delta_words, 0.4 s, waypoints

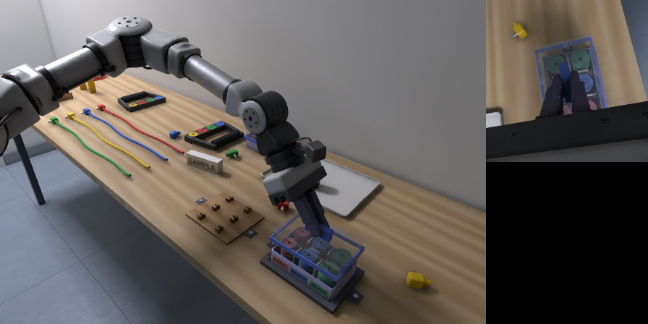R 139 393 442, 44 79 -42, -68 0 -73, 11. Base. Camera 499, 1 51 86, 100 -1 0

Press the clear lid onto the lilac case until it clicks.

R left 1 down 22 tipaway 0 close 11 B500500500
